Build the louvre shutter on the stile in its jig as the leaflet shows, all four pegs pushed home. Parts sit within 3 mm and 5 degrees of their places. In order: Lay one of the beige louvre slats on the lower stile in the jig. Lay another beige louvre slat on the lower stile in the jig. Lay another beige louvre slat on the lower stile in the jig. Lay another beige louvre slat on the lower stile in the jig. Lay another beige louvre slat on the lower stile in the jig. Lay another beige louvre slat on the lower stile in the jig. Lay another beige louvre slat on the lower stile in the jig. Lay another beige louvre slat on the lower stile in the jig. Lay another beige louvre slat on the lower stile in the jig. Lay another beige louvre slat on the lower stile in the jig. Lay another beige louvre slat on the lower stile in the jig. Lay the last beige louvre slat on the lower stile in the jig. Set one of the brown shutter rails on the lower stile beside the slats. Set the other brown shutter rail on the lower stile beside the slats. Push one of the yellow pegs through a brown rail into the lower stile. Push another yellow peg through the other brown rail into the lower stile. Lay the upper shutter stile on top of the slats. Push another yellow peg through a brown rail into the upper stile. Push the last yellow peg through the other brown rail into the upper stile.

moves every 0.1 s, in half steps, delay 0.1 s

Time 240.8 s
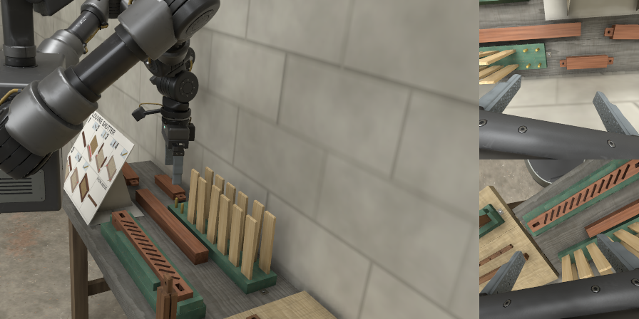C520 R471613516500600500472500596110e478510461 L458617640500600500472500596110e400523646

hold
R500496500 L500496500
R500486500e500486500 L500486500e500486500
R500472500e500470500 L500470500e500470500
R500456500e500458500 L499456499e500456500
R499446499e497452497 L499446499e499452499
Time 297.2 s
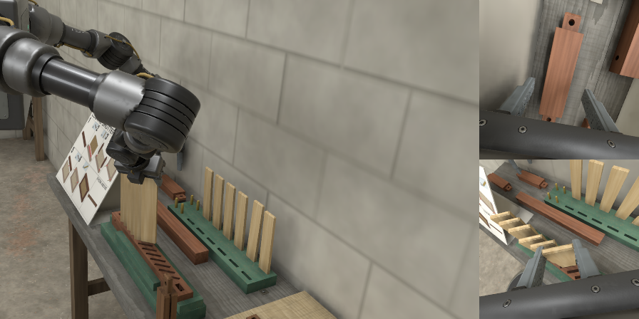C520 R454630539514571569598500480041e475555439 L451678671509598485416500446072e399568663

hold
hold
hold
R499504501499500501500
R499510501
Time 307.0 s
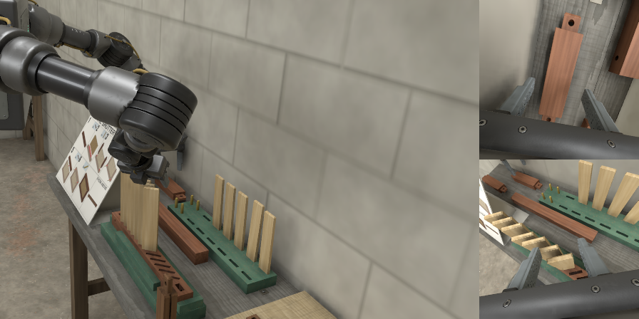C520 R459627536518571568597499475056e475551436 L451678671509599485416500446072e399568663

R568502593500536500500
R566508591500536500500
R567512588500536500500
R564520585500536500500
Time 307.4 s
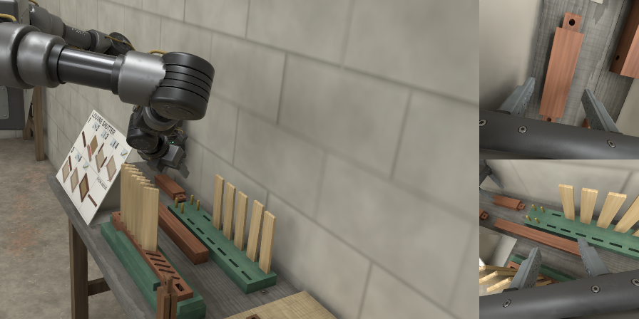C520 R472627554533571562589500454056e480546460 L451678671509598485416500446072e399568663

R562528584499536499500
R561540583499536499500e484528620
R560546581500536500500e475540611
R558550577500534500500
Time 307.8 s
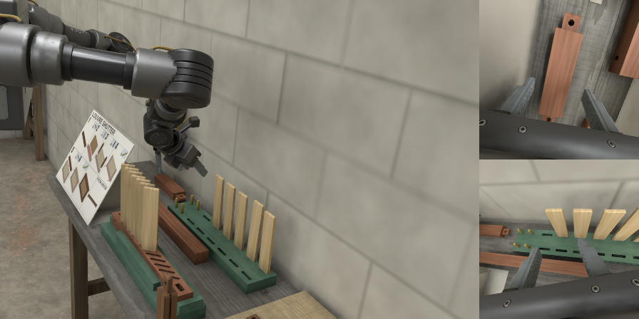C520 R484632570547571553575500434056e479549484 L451678671509599485416500446072e399568663

R554548572500532500500
R546540561500526500500
R533528543500520500500
R519518523499512499500
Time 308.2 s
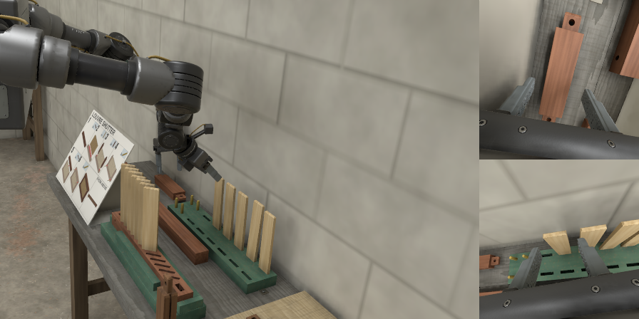C520 R495641585557571542559500419056e473558503 L451678671509598485416500446072e399568663

hold
hold
hold
hold
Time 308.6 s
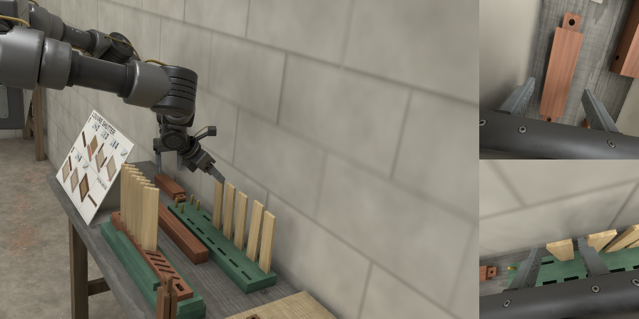C520 R497643589559571538555500416056e470561508 L451678671509598485416500446072e399568663

R507512502501500499500
R513522507
R515528510503500497500
R515524510
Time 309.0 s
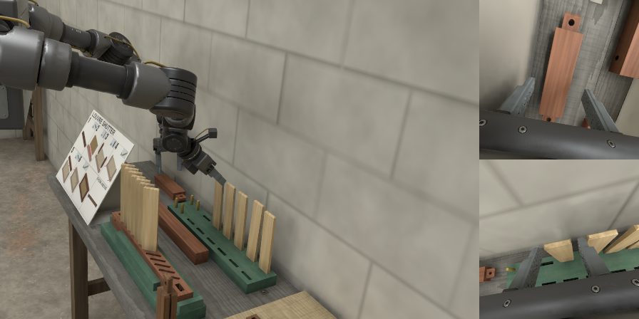C520 R499646589560571539555500416056e470562508 L451678671509598485416500446072e399568663

R510516505
R504506502
hold
R500500500501500499474
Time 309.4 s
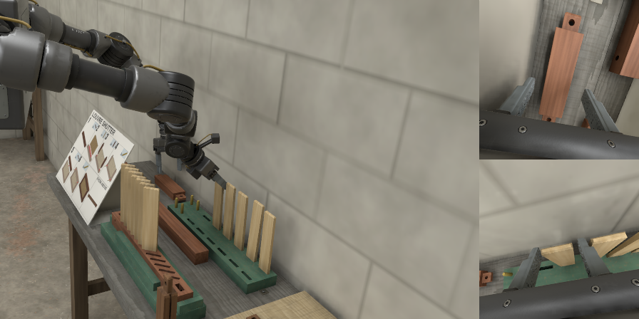C520 R501649590560570539555500416056e469565509 L451678671509598485416500446072e399568663

hold
hold
hold
R499496499
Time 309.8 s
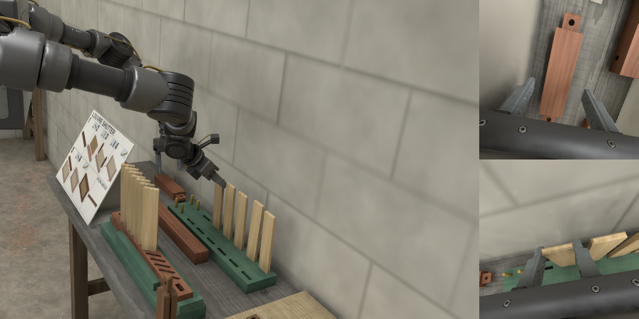C520 R501649590561569540555500416041e469565509 L451678671509598485416500446072e399568663

R499484499
R497468497500498500500
R495446489499496501500
R490436471499490501500
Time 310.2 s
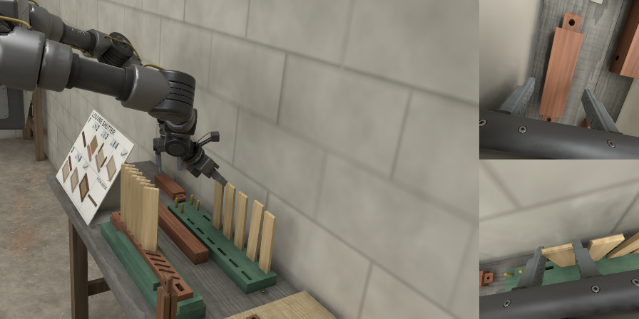C520 R501646590561569540555500416041e470563508 L451678671509598485416500446072e399568663

R479448440499480501500
R467468413499470501500e543444399
R462482396499466501500
R459484393499464501500
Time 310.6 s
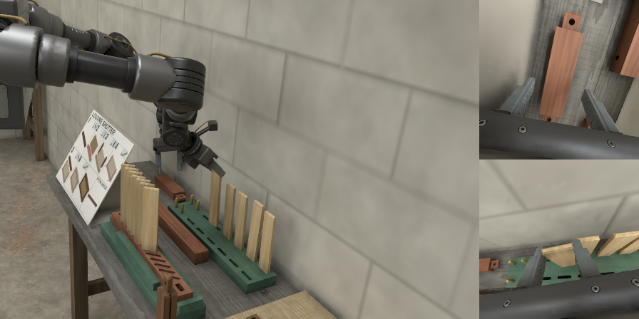C520 R497636581555569546565500424041e476553495 L450678671509598485416500446072e399568663

R459486393499464501500e520480358
R459486395500462500500e509498343
R458486394501462501500e495510334
R458484394501462501500e481512337
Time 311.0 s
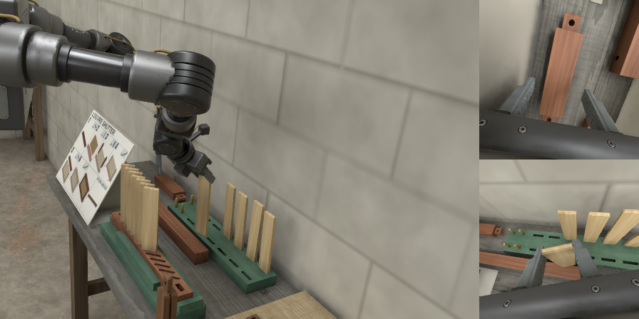C520 R489633560542570557581499441041e481548469 L451678671509598485416500446072e399568663

R459484393500464500500e471504349
R459486395500464500500e462498360
R449490405499466501500e454506373
R437490419499468501500
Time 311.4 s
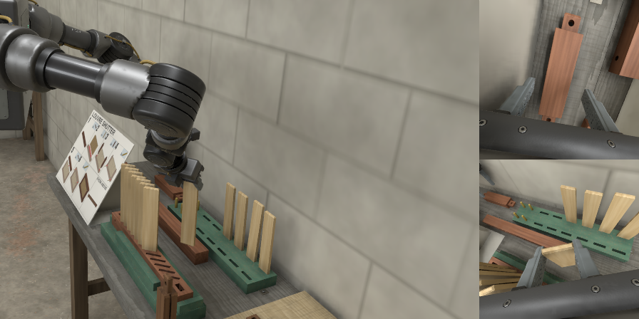C520 R481631539527570566593499463041e476549439 L451678671509599485416500446072e399568663

R424498445500476500500
R419504472501486501500
R431506494
R452506504499498501500
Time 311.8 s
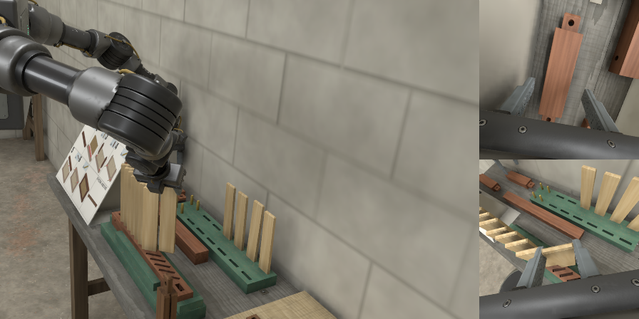C520 R467630527516570569598500478041e469551423 L451678671509599485416500446072e399568663

R474504505500498500500
hold
hold
hold
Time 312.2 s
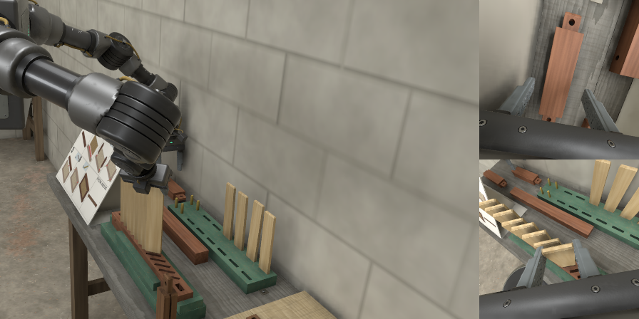C520 R460631528514571569598500480041e468554423 L451678671509598485416500446072e399568663

R499502501
R498508504497502500500
R498516504
R499524501
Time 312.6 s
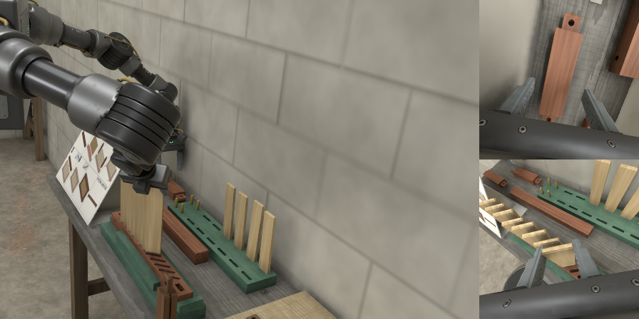C520 R460631528515571569598500479041e469554424 L451678671509599485416500446072e399568663

R500528500
R499528499e500516503
R499518499e501508504
hold
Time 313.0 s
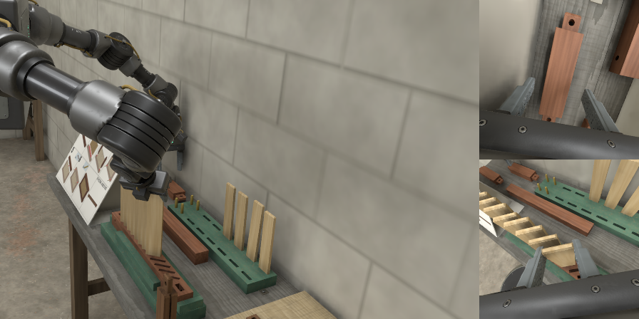C520 R460636528515571568598499479041e468558425 L451678671509599485416500446072e399568663

hold
hold
hold
R499502499500500500511
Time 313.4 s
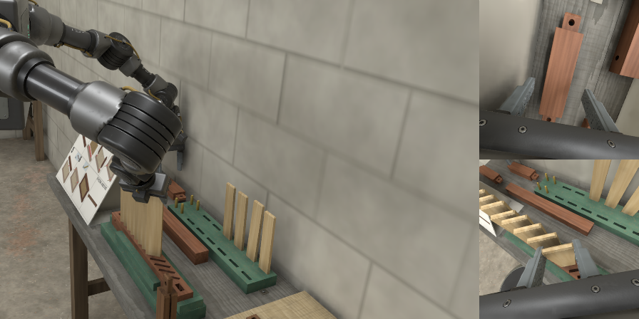C520 R460637528515571568598499479041e469558425 L451678671509598485416500446072e399568663

hold
hold
hold
R501490501
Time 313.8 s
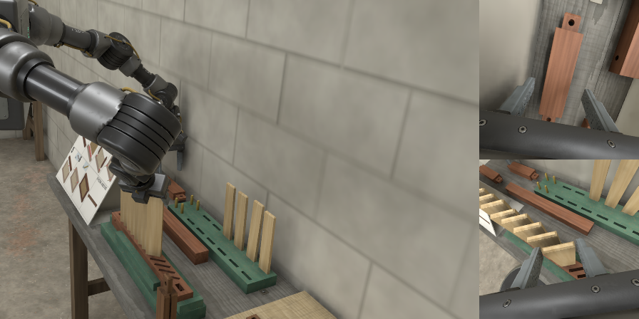C520 R460637528516571569598499479052e468559425 L451678671509598485416500446072e399568663

R501474501
R507454507500502500504
R519440520500508500500
R541450544500520500500
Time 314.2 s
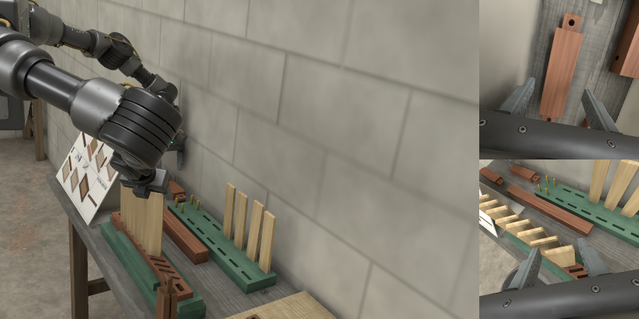C520 R461633528516571568598499478056e469555425 L451678671509599485416500446072e399568663

R564474568500532500500e542468592
R579496585500538500500e543480619
R586506589500540500500e539484626
R586514586500542500500e529496627
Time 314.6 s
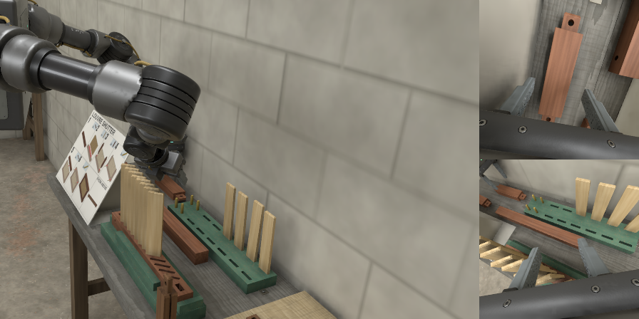C520 R472626540528571565592499461056e476549440 L451678671509599485416500446072e399568663

R585524585500542500500e521504628
R581534580501540499500e509518623
R580546579500540500500
R577552576500538500500
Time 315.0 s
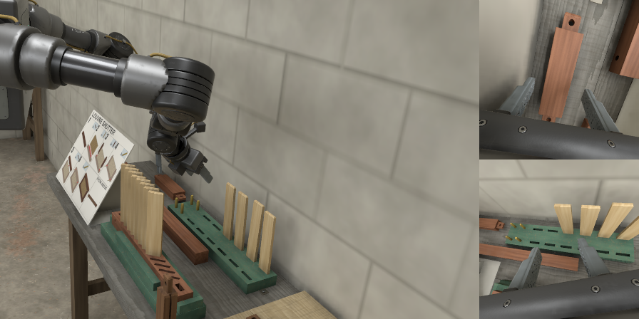C520 R489631557544571555578500437056e480549465 L451678671509599485416500446072e399568663

R573554574500538500500
R562548563499532499500
R544534544499524499500
R525520523500514500500
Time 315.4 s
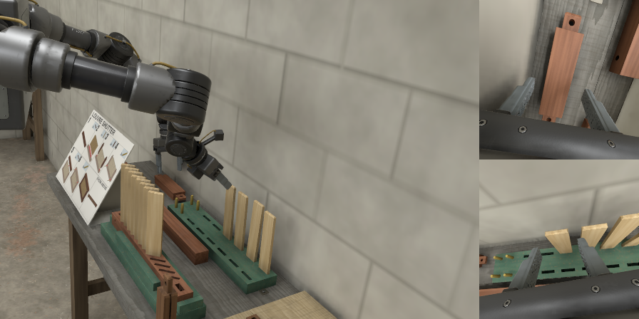C520 R503641571556571543560500420056e478559486 L451678671509599485416500446072e399568663

R510510507
hold
hold
hold
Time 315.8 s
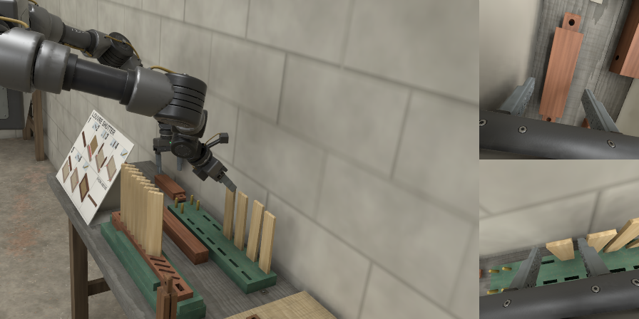C520 R506643575559571539555500417056e476561491 L451678671509598485416500446072e399568663

R508512503500500497500
R515522508502502496500
R518530510
R515526510502500496500
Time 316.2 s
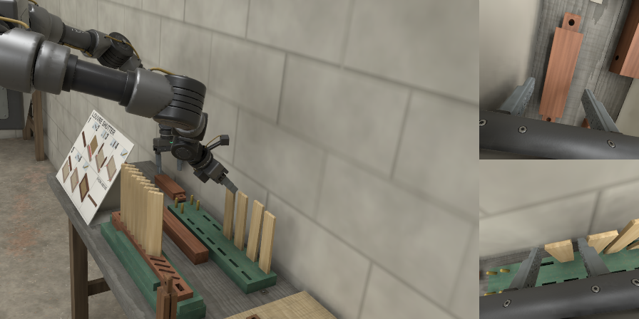C520 R508645575560570539555500416056e475563492 L451678671509598485416500446072e399568663

R508516506
R504506502
hold
R499500499500500500474
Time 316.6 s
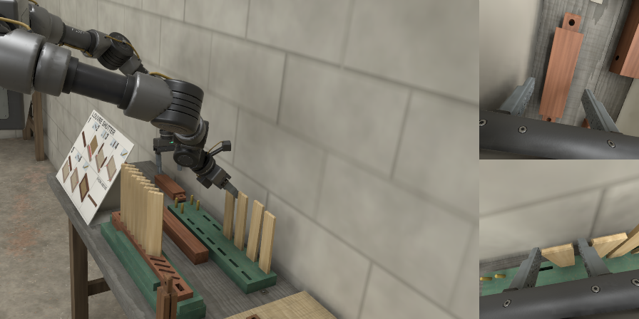C520 R510649577561569539555499416056e474566494 L451678671509598485416500446072e399568663

hold
hold
hold
R500496500
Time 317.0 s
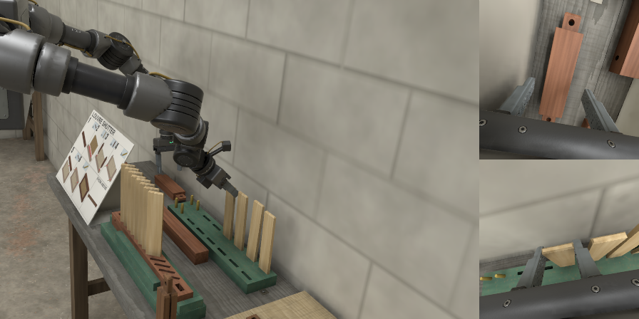C520 R510649577561569539555499416041e474566494 L451678671509598485416500446072e399568663

R500482500
R499464496
R491444484500494500500
R481436465500486500500
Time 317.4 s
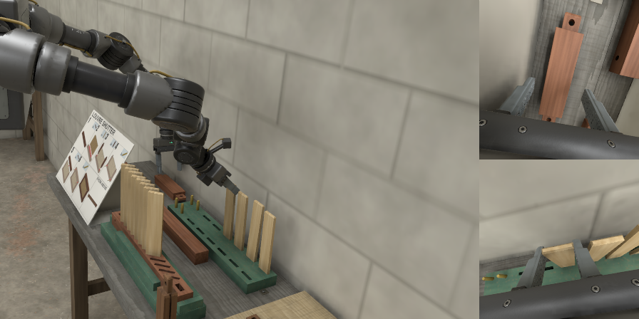C520 R510646577561569539555499416041e475564493 L451678671509598485416500446072e399568663

R465446434499474501500
R453466409499466501500e523450382
R447480394499460501500e514456366
R444484394500458503500e504462359
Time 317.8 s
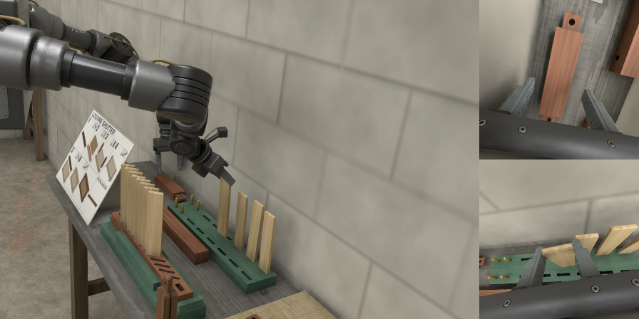C520 R504636566554569548567499425041e480554477 L451678671509598485416500446072e399568663

R443484392500456503500e491476350
R441484393499458501500e477494344
R441482393499458501500e462502346
R441482396499458501500e456490357
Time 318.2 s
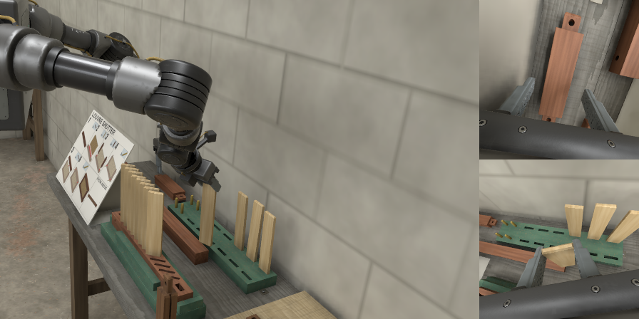C520 R493633544538570560585499447041e478549449 L451678671509599485416500446072e399568663

R437486400500460503500e447496371
R426490413501462501500e445500389
R417496441500472500500e454512419
R410502469500482500500e472514455
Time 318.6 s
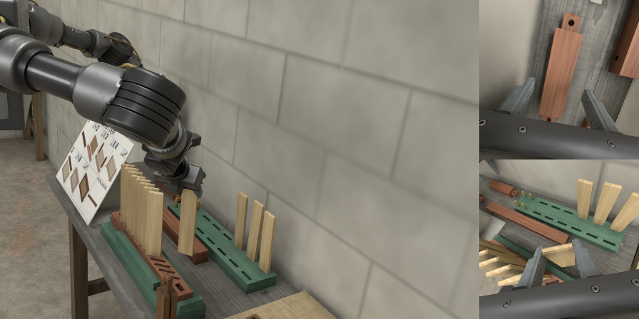C520 R480629525521571568596500471041e469548423 L451678671509599485416500446072e399568663

R424506492499490501500
R446506504
R472506505
R489502502
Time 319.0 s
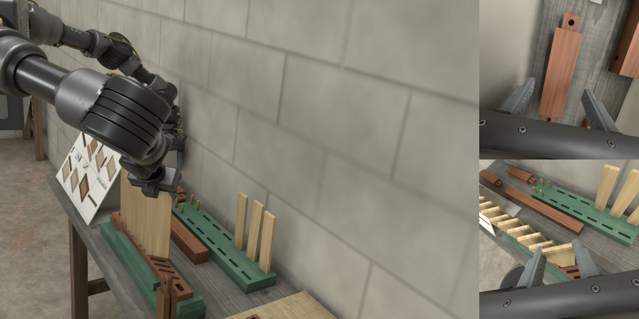C520 R466630522515571569598500479041e465551418 L450678671509598485416500446072e399568663

hold
hold
hold
R500504500
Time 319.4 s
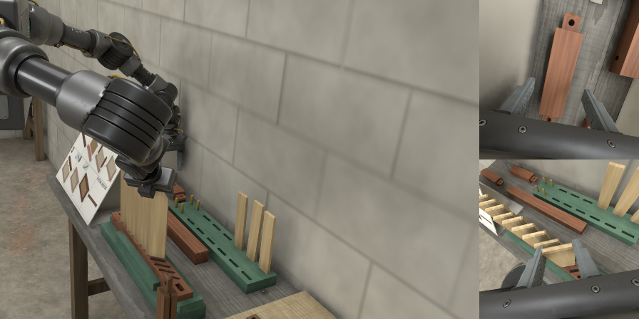C520 R464630522515571569598500479041e465552418 L451678671509599485416500446072e399568663

R500510500500500497500
R499520499
R499526499
R499528499
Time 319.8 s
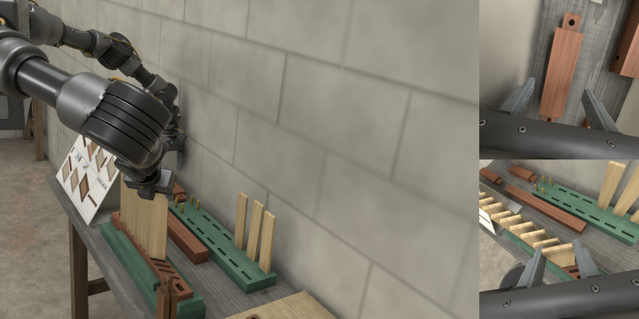C520 R464632522515571569598499480041e465553418 L451678671509598485416500446072e399568663

R500526500
R500516500
hold
hold
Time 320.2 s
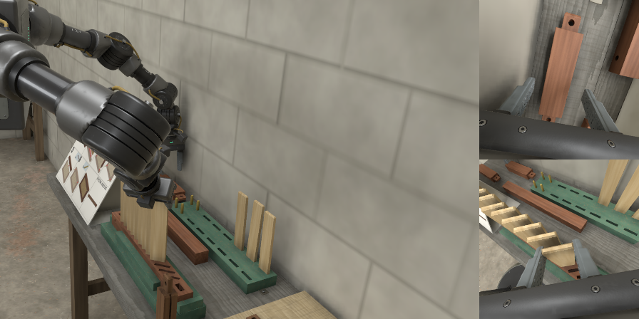C520 R464637522515571569598499480041e465557418 L451678671509598485416500446072e399568663

R500502500500500500511
hold
R500502500
hold
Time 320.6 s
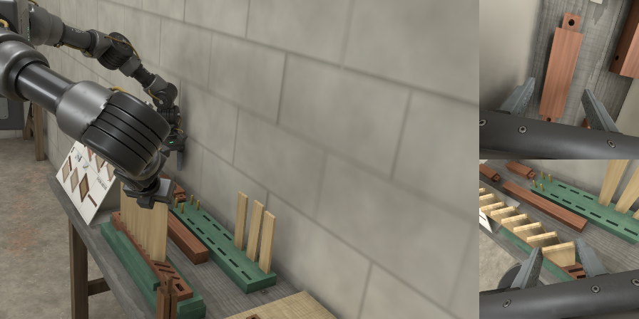C520 R464637522515571569598499480052e465557419 L451678671509598485416500446072e399568663

R500490500
R500476500
R507456504500504500504
R519442515500510500500
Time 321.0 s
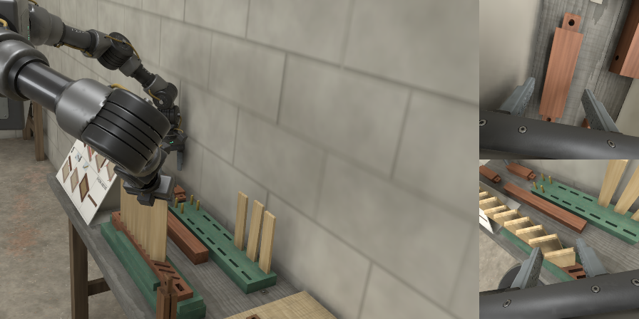C520 R464634522516571569598499479052e465556418 L451678671509598485416500446072e399568663

R544448535500520500500e531454539
R572472559499530501500e546470575
R591496571499538501500e549486596
R598506578500542500500e546496608
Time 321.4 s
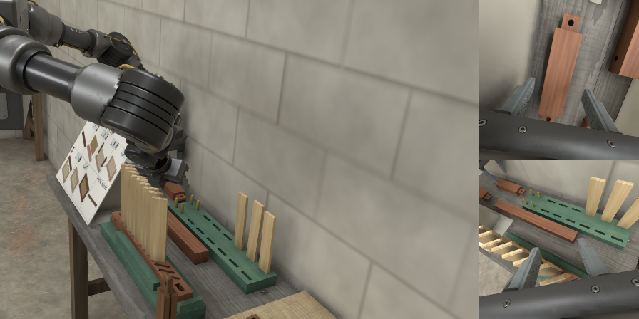C520 R474626530525571566594499465056e470549425 L450678671509599485416500446072e399568663

R597514574500544500500e540500610
R594524571500542500500e532510613
R590536566500542500500e523522613
R586546565500540500500e515532612
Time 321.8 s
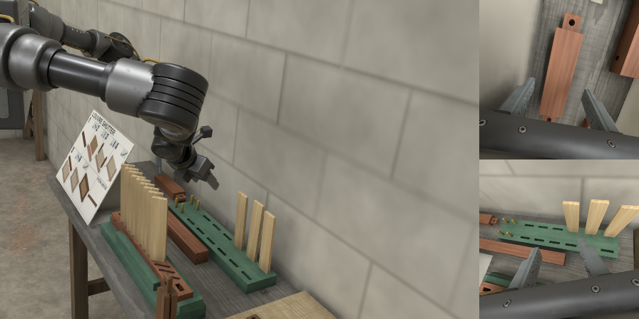C520 R494630544543571556580500440056e478549446 L451678671509598485416500446072e399568663

R584552563500538500500e507540609
R582554561499538499500
R569546550499532499500
R548536537500524500500
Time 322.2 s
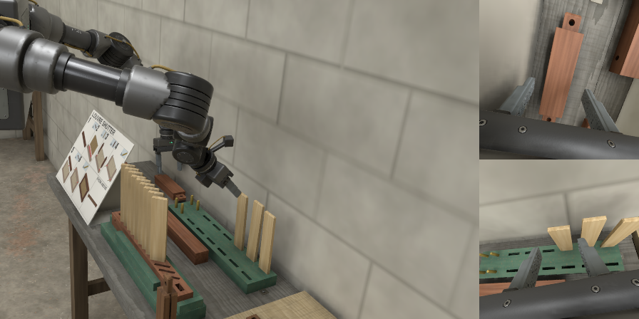C520 R510640557556571543561500421056e480556468 L451678671509599485416500446072e399568663

R529520519500514500500
hold
hold
R500502497
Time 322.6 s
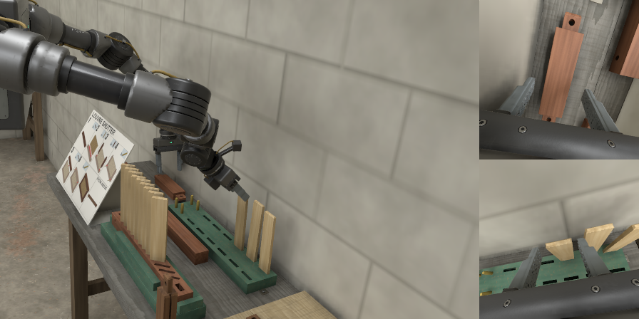C520 R515643561559571538555500416056e478561477 L451678671509598485416500446072e399568663

hold
R501504501
R505512506501500499500
R511522509502500496500
